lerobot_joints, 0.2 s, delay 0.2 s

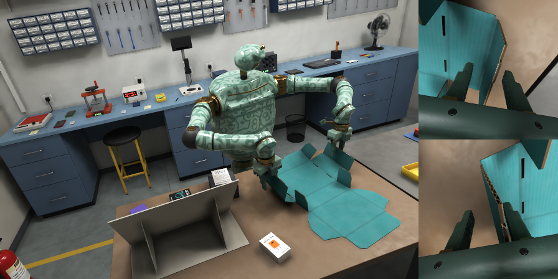R joints 98 42 -94 96 122 -98 84, 516 -195 80, 1 9 -100, 0 100 9, 45. L joints 99 42 -95 95 123 -98 84, 517 201 83, 0 -8 -100, -1 100 -8, 45. Torso joints 314. Base. Camera 1214 -732 785, -82 34 -47, 45 88 -14
{"right_j1.pos": 97.6, "right_j2.pos": 41.8, "right_j3.pos": -94.0, "right_j4.pos": 95.8, "right_j5.pos": 121.7, "right_j6.pos": -97.9, "right_j7.pos": 83.5, "right_grip.pos": 41, "left_j1.pos": 98.6, "left_j2.pos": 42.1, "left_j3.pos": -95.0, "left_j4.pos": 95.4, "left_j5.pos": 122.7, "left_j6.pos": -98.4, "left_j7.pos": 83.5, "left_grip.pos": 41, "t1.pos": 314.5, "forward.pos": 0.0, "left.pos": 0.0, "turn_left.pos": 0.0}

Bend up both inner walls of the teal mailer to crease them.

{"right_j1.pos": 107.2, "right_j2.pos": 36.9, "right_j3.pos": -95.3, "right_j4.pos": 92.4, "right_j5.pos": 132.5, "right_j6.pos": -108.6, "right_j7.pos": 86.1, "right_grip.pos": 67, "left_j1.pos": 98.4, "left_j2.pos": 42.0, "left_j3.pos": -95.1, "left_j4.pos": 95.7, "left_j5.pos": 121.8, "left_j6.pos": -98.1, "left_j7.pos": 83.9, "left_grip.pos": 44, "t1.pos": 314.5, "forward.pos": 0.0, "left.pos": 0.0, "turn_left.pos": 0.0}
